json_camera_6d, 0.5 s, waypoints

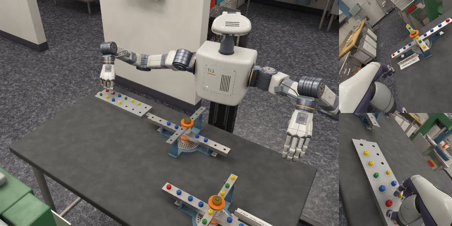R -314 -129 1674, -2 80 60, 2 60 -80, 22, tips 15 21 124, 15 73 126, 6 43 75, -10 40 66, -21 39 59. L 429 118 1099, -2 79 61, 41 -55 72, 96, tips 15 12 123, 21 -106 124, 4 -106 125, -13 -107 122, -28 -104 102. Base. Camera 971, 2 -79 -61
{"right": {"position": [-0.314, -0.129, 1.674], "rotation": [0.999, 0.004, 0.031, 0.022, 0.598, -0.801], "gripper": 0.022, "thumb": [0.015, 0.021, 0.124], "index": [0.015, 0.073, 0.126], "middle": [0.006, 0.043, 0.075], "ring": [-0.010, 0.040, 0.066], "little": [-0.021, 0.039, 0.059]}, "left": {"position": [0.429, 0.118, 1.099], "rotation": [-0.912, -0.263, 0.316, 0.411, -0.553, 0.725], "gripper": 0.096, "thumb": [0.015, 0.012, 0.123], "index": [0.021, -0.106, 0.124], "middle": [0.004, -0.106, 0.125], "ring": [-0.013, -0.107, 0.122], "little": [-0.028, -0.104, 0.102]}, "base": [0.000, 0.000, 0.000]}

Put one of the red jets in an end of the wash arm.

{"right": {"position": [-0.310, -0.116, 1.683], "rotation": [0.999, 0.006, 0.031, 0.021, 0.598, -0.801], "gripper": 0.009, "thumb": [0.015, 0.030, 0.124], "index": [0.015, 0.063, 0.126], "middle": [0.006, 0.043, 0.075], "ring": [-0.010, 0.040, 0.067], "little": [-0.022, 0.039, 0.059]}, "left": {"position": [0.429, 0.119, 1.099], "rotation": [-0.912, -0.263, 0.316, 0.411, -0.553, 0.725], "gripper": 0.096, "thumb": [0.015, 0.012, 0.123], "index": [0.021, -0.106, 0.124], "middle": [0.004, -0.106, 0.125], "ring": [-0.013, -0.107, 0.122], "little": [-0.028, -0.104, 0.102]}, "base": [0.000, 0.000, 0.001]}
